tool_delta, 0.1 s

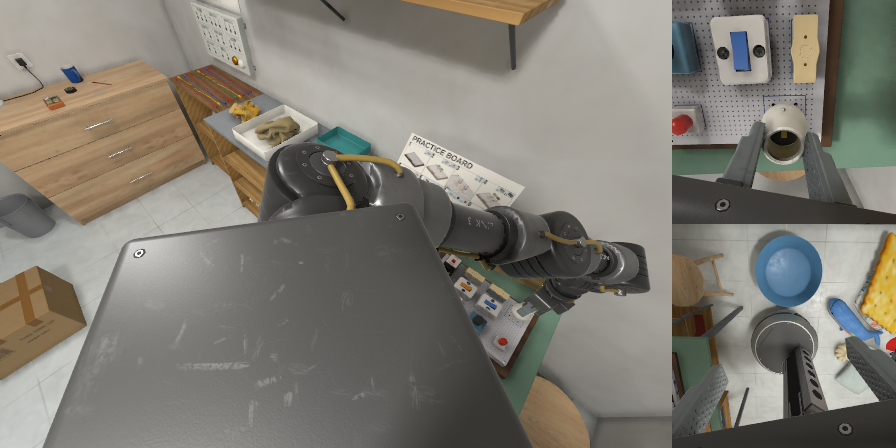R 325 277 -423, 0 100 0, -50 0 -87, 110. L 545 720 256, 0 100 -1, 87 1 49, 36. Base. Head 80 52. Camera 822, 0 79 61, 100 0 0

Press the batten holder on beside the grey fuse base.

R501501500500500500500 L499501513499501501490 B500500500
